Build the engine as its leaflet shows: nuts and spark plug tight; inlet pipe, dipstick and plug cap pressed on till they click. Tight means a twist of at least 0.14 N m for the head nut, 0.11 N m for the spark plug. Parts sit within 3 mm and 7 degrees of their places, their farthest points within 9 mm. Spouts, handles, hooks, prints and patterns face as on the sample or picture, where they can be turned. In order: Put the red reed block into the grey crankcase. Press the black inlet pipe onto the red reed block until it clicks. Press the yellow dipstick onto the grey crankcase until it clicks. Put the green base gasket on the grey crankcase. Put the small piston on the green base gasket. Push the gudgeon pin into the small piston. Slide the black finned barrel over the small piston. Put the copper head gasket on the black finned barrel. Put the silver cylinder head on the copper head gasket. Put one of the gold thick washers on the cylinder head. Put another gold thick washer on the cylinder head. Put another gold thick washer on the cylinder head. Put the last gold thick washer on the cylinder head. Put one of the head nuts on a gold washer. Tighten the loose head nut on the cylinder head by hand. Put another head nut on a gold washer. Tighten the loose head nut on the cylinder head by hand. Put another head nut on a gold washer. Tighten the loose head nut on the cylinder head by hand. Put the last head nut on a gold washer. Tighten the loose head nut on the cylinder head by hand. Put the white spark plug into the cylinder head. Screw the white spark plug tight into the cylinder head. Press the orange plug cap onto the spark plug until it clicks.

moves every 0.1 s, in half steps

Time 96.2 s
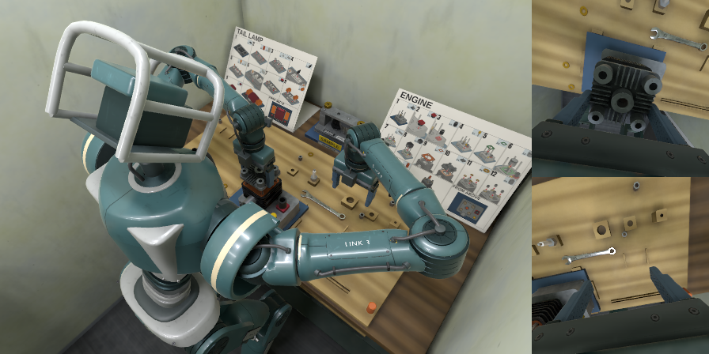C550 R548692388500600501577501436092e565631315 L483690403501600499576499435090e434630461

L501498502502500499500
hold
L500498500
L500500500
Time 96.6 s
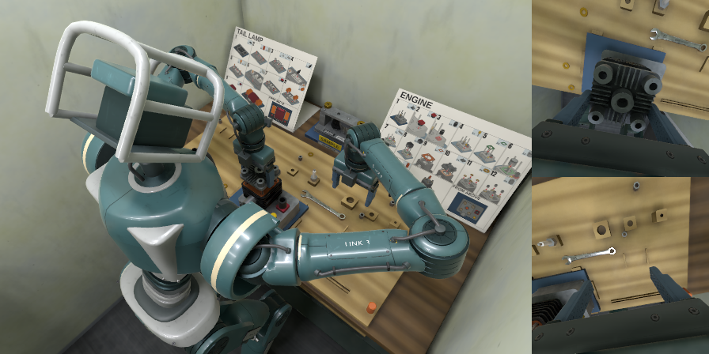C550 R548692388500600501577501436092e565631315 L484690403501600500576499435090e434630461

L500512500
L500526500
L500530500
L499526498
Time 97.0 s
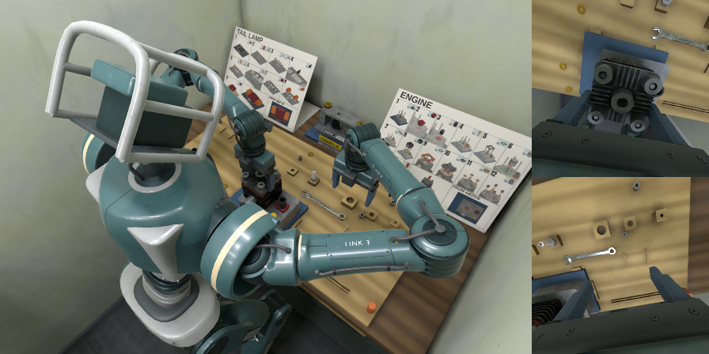C550 R548692388500600501577501436092e565631315 L484695403501600500576499435090e435632461

L500522500
L500516500
L502508499
L500502500500500500500
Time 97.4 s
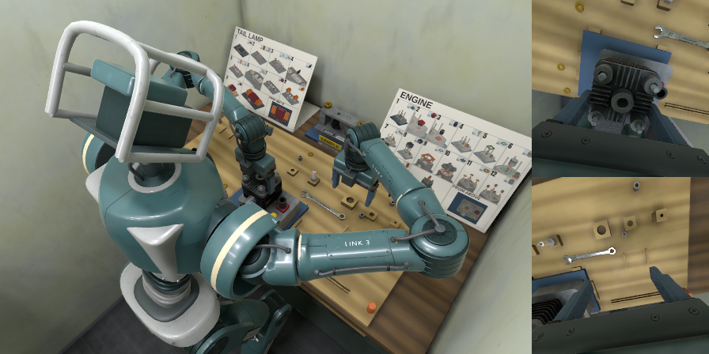C550 R548692388500600501577501436092e565631315 L484697403501600500576499435090e436634461

L500502500
hold
L500504500500500500512
hold
hold
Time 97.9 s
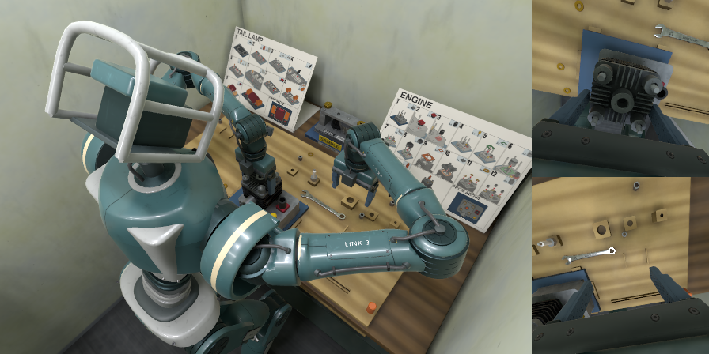C550 R548692388500600501577501436092e565631315 L483698403500600500576499435099e436635461

hold
hold
hold
L500496500
L500482500
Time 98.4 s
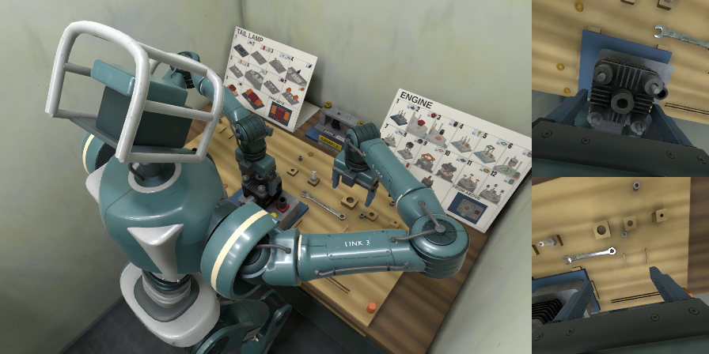C550 R548692388500600501577501436092e565631315 L484698403501600500576499435102e436635461

L500468500
L500460500
L500464500
L500478500
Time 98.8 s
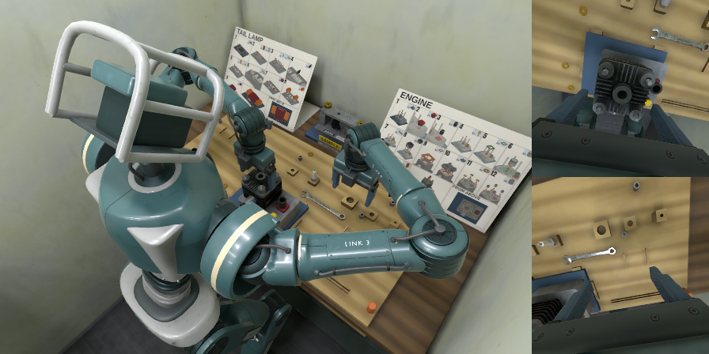C550 R548692388500600501577501436092e565631315 L484691403501600500576499435102e435631461

L500492500
hold
hold
L499476506500500500460
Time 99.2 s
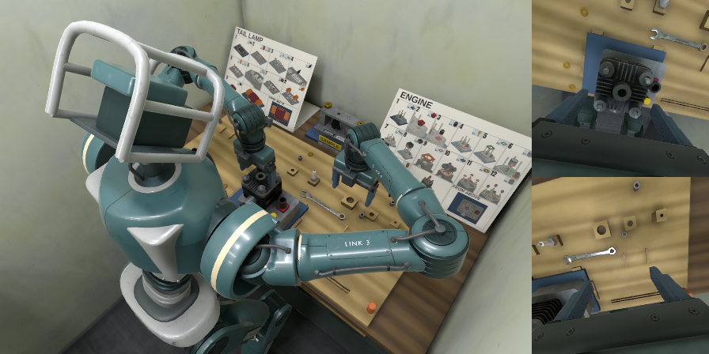C550 R548692388500600501577501436092e565631315 L483689403501600500576499435102e435630461

L498456518500500500460
L499456557500500500460
L499476594500500500460
L498502617500500500460e424510528
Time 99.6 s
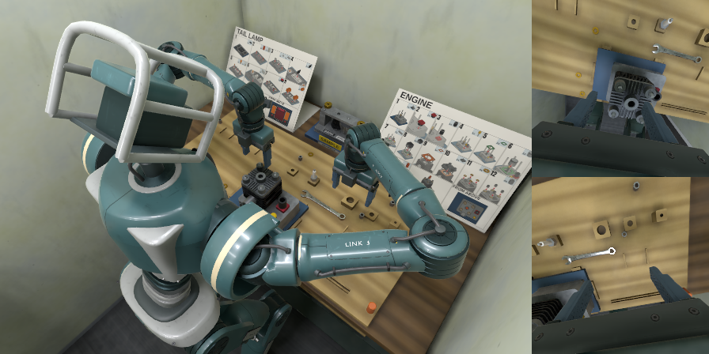C550 R548692388500600501577501436092e565631315 L483682417501600500576499435068e426628464

L498524620500500500460
L498538617500500500468
L497548616
L498560603
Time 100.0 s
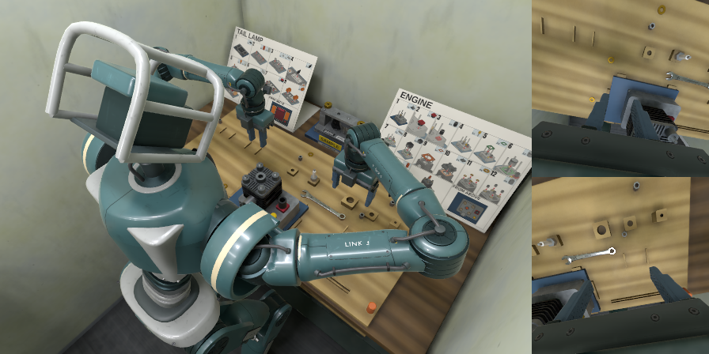C550 R548692388500600501577501436092e565631315 L483691441500600499576499435033e413634468

L500572582
L500580554
L498584536
L500586520
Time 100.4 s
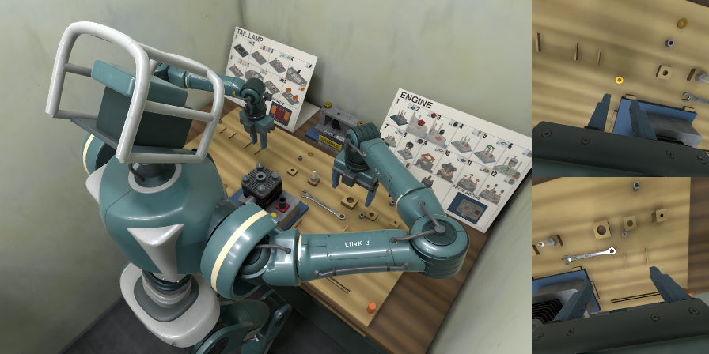C550 R548692388500600501577501436092e565631315 L483707452500600500576499435032e409642470

L501586509
L501576502e510530497
L502560499e510522497
L500534500
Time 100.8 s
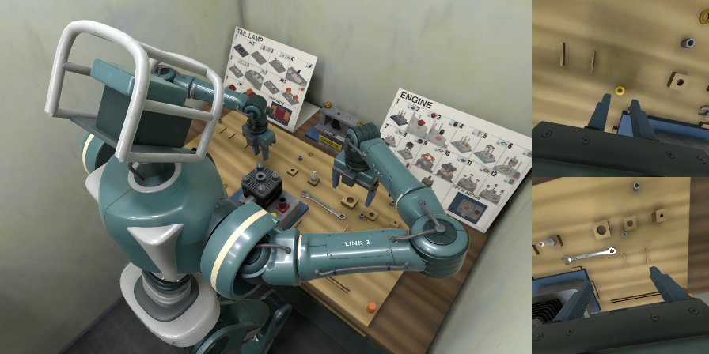C550 R548692388500600501577501436092e565630315 L483722453500600500575499434032e411649469

hold
hold
hold
hold
hold
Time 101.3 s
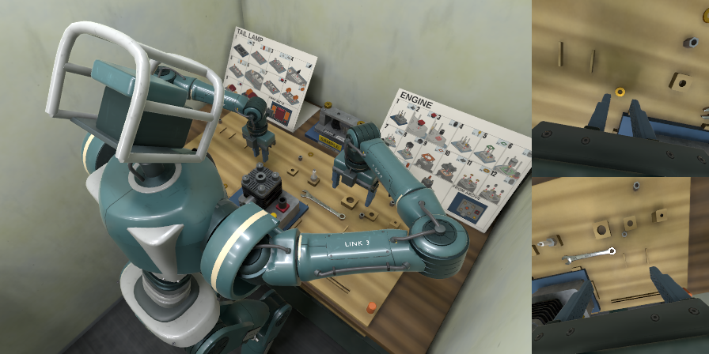C550 R548692388500600501577501436092e565631315 L483722453501600500576499434032e411650469

L500524500
L500548500501500502500
L500558497
L502548499
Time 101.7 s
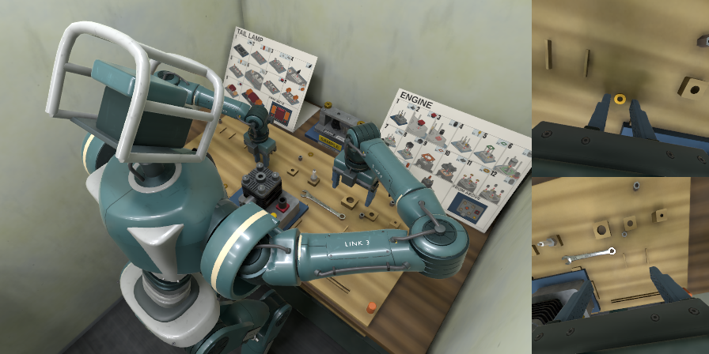C550 R548692388500600501577501436092e565631315 L483731452500600500576500434032e412653469

L500528500
L498512501
L500502500
hold
L500502500500500500497
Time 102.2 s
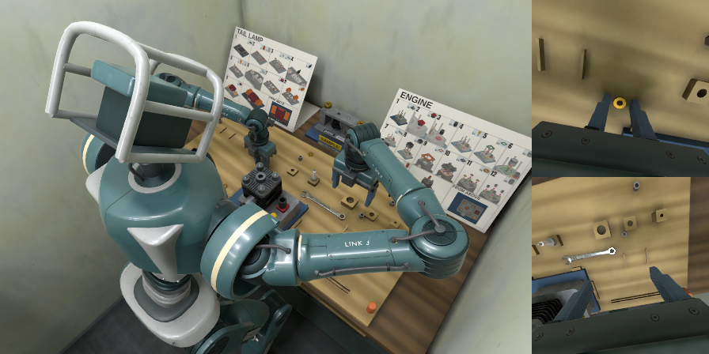C550 R548692388500600501577501436092e565631315 L483733452500600500575500434032e413655468

hold
L500502500500500500497
L498502501500500500497
hold
